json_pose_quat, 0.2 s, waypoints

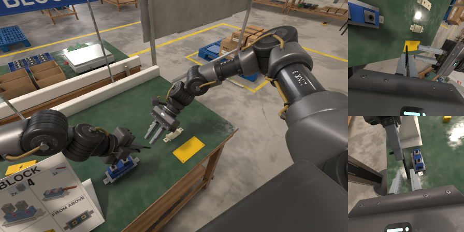R 495 -141 998, -17 75 -64, 98 22 0, 22. L 473 -83 1006, 14 -63 -77, 17 -75 64, 5. Head -29 46. Camera 121 -39 1510, 61 -33 -72, -48 -88 0
{"right": {"position": [0.495, -0.141, 0.998], "rotation": [0.331, -0.566, -0.706, -0.266], "gripper": 0.022}, "left": {"position": [0.473, -0.083, 1.006], "rotation": [0.339, 0.934, 0.103, 0.036], "gripper": 0.005}, "head": [-0.500, 0.799]}

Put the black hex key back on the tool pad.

{"right": {"position": [0.490, -0.119, 0.990]}, "left": {"gripper": 0.000}, "head": [-0.497, 0.798]}
